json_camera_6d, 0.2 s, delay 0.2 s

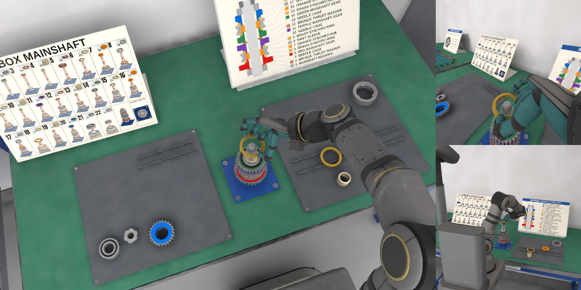R 76 4 862, -50 66 56, -55 -75 38, 33, tips 13 9 92, 13 71 93, 5 37 55. Base. Camera 983, -5 -42 -91
{"arm": {"position": [0.076, 0.004, 0.862], "rotation": [-0.670, 0.118, -0.733, -0.547, -0.746, 0.380], "gripper": 0.033, "thumb": [0.013, 0.009, 0.092], "index": [0.013, 0.071, 0.093], "middle": [0.005, 0.037, 0.055]}, "base": [0.000, 0.000, 0.000]}

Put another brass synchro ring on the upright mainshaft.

{"arm": {"position": [0.078, 0.028, 0.913], "rotation": [-0.674, 0.120, -0.729, -0.547, -0.744, 0.383], "gripper": 0.018, "thumb": [0.013, 0.013, 0.091], "index": [0.013, 0.065, 0.092], "middle": [0.005, 0.037, 0.055]}, "base": [0.000, 0.000, 0.000]}
